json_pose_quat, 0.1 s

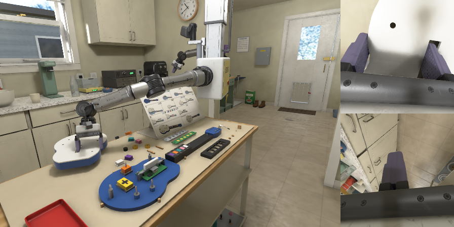R 481 -366 332, 52 0 -85, -85 0 -52, 0. L 364 850 73, -24 28 -93, 76 65 0, 83. Base. Camera -290 1389 436, 41 -87 -27, -91 -42 -3
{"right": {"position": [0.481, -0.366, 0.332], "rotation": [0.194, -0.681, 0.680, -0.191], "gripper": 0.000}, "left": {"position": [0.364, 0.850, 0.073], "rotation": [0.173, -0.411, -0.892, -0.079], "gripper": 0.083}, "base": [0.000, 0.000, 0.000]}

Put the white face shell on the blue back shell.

{"left": {"position": [0.370, 0.837, 0.075], "rotation": [0.174, -0.348, -0.919, -0.065], "gripper": 0.073}}
